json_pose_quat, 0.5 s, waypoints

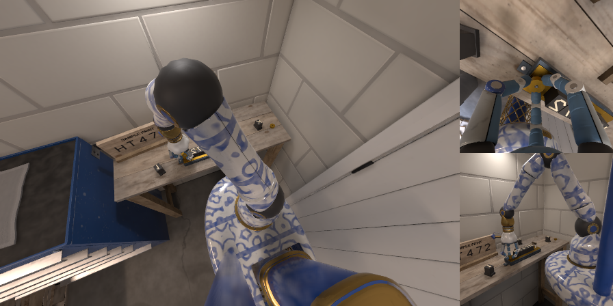R 397 205 43, -1 0 -100, 12 -99 0, 20, tips 0 -18 146, 16 9 146, -16 9 146. Base. Camera 1 128 687, 45 -17 -88, -36 -93 0
{"arm": {"position": [0.397, 0.205, 0.043], "rotation": [0.001, -0.998, -0.061, 0.003], "gripper": 0.020, "thumb": [0.000, -0.018, 0.146], "index": [0.016, 0.009, 0.146], "middle": [-0.016, 0.009, 0.146]}, "base": [0.000, 0.000, 0.000]}

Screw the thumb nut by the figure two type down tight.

{"arm": {"position": [0.398, 0.204, 0.043], "rotation": [0.001, -0.998, 0.065, 0.003], "gripper": 0.005, "thumb": [0.000, 0.004, 0.134], "index": [-0.013, -0.007, 0.126], "middle": [0.010, -0.005, 0.128]}, "base": [0.000, 0.000, -0.001]}
